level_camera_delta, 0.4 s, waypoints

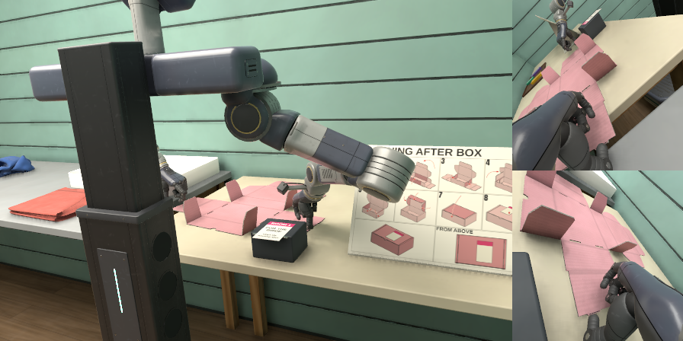R 98 511 1263, -2 99 10, -26 -10 96, 28, tips 15 17 107, 16 76 107, 6 44 74, -10 40 66, -21 39 60. L -343 511 1572, 8 99 -6, -80 10 59, 28, tips 16 -17 107, 16 -77 107, 6 -44 74, -10 -40 66, -21 -39 60. Base. Camera 532, -2 25 97, 100 8 0

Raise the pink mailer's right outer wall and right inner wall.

R468506541500500500499t501500499i500500500m500500499r500500500l500500499 L565504459500500500499t500500500i500500500m500500500l500500500
